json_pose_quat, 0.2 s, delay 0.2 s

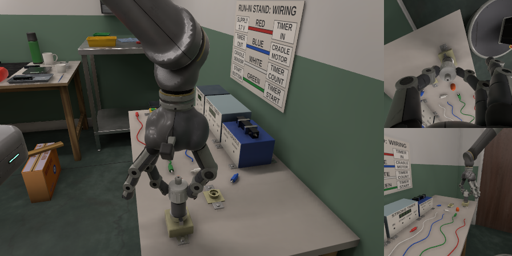R 522 34 887, 0 0 -100, -98 18 0, 33, tips 0 -30 176, 30 94 177, 0 27 178, -30 106 172. Camera 541 -381 1221, 1 90 -44, 100 -1 2
{"arm": {"position": [0.522, 0.034, 0.887], "rotation": [0.003, -0.642, 0.767, 0.000], "gripper": 0.033, "thumb": [0.000, -0.030, 0.176], "index": [0.030, 0.094, 0.177], "middle": [0.000, 0.027, 0.178], "ring": [-0.030, 0.106, 0.172]}}

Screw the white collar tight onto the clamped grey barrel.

{"arm": {"position": [0.523, 0.035, 0.886], "rotation": [0.003, -0.566, 0.825, 0.000], "gripper": 0.042, "thumb": [0.000, -0.035, 0.176], "middle": [0.000, 0.032, 0.178]}}
